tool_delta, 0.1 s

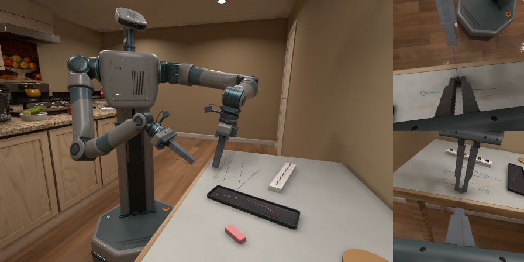R -15 286 753, 79 57 -22, -27 0 -96, 0. L 81 287 726, -20 98 6, 27 0 96, 13. Camera 304, 0 22 98, 100 -2 0

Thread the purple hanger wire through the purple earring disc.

R500500500500500500500 L500500500500500500497
